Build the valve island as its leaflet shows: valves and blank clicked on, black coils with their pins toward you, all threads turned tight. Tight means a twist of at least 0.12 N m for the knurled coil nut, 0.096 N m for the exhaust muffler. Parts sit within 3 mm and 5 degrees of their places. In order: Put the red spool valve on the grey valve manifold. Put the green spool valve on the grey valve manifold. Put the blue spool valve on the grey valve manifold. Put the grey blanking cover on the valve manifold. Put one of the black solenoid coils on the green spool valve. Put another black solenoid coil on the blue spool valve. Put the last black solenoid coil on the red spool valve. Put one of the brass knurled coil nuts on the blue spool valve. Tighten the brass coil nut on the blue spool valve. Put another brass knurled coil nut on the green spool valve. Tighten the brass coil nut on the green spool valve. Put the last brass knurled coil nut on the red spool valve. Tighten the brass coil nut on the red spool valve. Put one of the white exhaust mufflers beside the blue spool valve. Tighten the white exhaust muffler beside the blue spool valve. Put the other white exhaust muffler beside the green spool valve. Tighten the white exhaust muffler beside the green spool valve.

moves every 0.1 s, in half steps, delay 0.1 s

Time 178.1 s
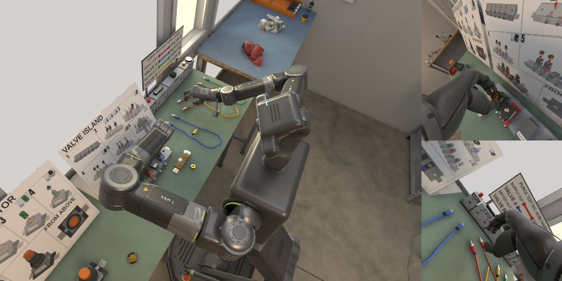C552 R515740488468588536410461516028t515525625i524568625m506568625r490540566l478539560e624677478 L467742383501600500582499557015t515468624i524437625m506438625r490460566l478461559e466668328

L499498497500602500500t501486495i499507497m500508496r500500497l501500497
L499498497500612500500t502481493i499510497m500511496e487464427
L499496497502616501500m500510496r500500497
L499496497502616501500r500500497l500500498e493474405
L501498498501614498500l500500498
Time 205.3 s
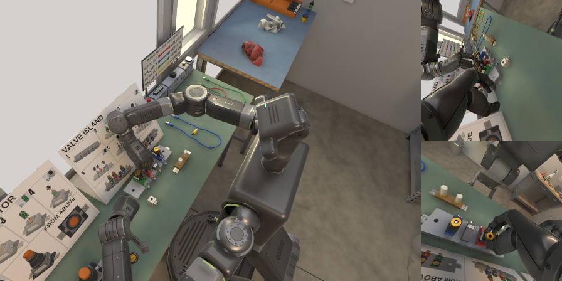C552 R471742393500600502563502422011t514534624i524559625m506561625r490540563l479539557e520686440 L462740338461591517457498410028t515475625i524431625m506431625r490460566l479461559e492675239

R504496500498616499500r500500497l501501498e563508601
R503496502497614501500l501501498
R504496500499614502500t505519493r500500497l501501498
R504496500499604502500e557474566
R504496500499594502500m499490496r500501497l500500498e542450549
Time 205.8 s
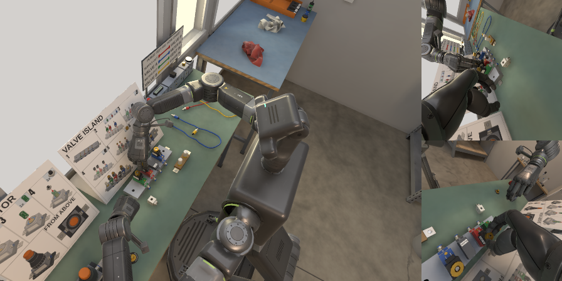C552 R471742393501600501473501404011t514534624i525559625m506561625r491540559l479541554e535685461 L462740338461591517457498410028t515475625i524431625m506431625r490460566l479461559e492676238

R504496500500586500500
R504496500500580500500l500500498
R504496500500576500500t505518493r499501498
R504498500502574501500e505494503
R504498500502576501500t506518493i497489496r499501499l500501499
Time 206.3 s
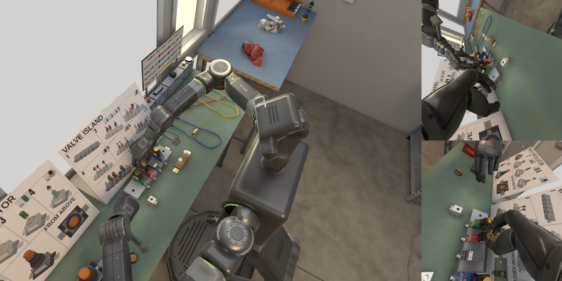C552 R472742392502600500419502442011t514534623i525559625m506560625r490542556l479541552e540675466 L461740338461591517457498410028t515475625i524431625m506431625r490460566l479461559e492676238

R503496499501578503500
R503496499502586501500
R503496499502598501500
R503496499502610501500e447520446
R501496498502614501500
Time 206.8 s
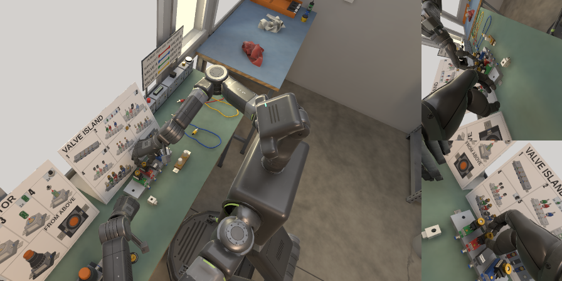C552 R472742392501600498402501520011t516534623i524560625m506560625r490542556l478542551e534682460 L462740338461591517457498410028t515475625i524431625m506431625r490460566l479461559e492676238

R501496498503616499500e433520416
R501496498503616499500
R503496499503614499500e440496409
R503496499503614499500e443458408
R501496498504614498500e450442408
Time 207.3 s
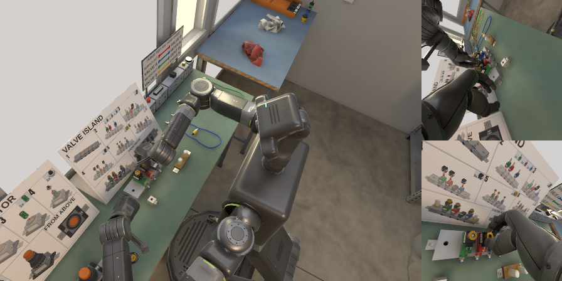C552 R472742392500600498455502589011t516534623i524560625m506560624r490542556l478542551e519682440 L462740338461591517457498410028t515475625i524431625m506431625r490460566l479461559e492676239

R500494500503614499500e463476417
R502494501503606499500t502510497i498493498m500496498e476506434
R502496501501586498500t500501500i500499500m500499500e484506451
R502494501501554498500t500499500i500501500m500501500
R502492501500508500500t500499500i500501500m500502500e497484491
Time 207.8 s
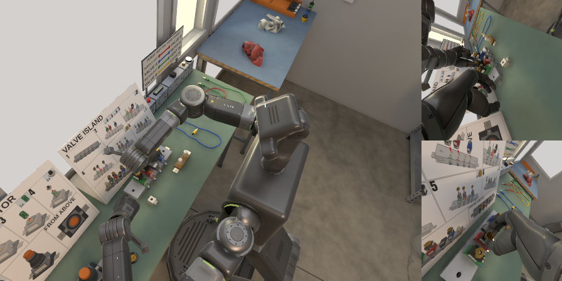C552 R471742392500600499532501595014t515532624i525560626m506561625r490542556l478542551e513679426 L461740338461591517457498410028t515475625i524431625m506431625r490460566l479461559e492676239

R504494500500462500500t501498500i500502500e502484511
R503494502500420500500t501498500i500502500m500502500
R503496502500394500500t500498500i500502500m500502500
R503496502500386500500
R504498500500384500500i500502500r500499502l500499501
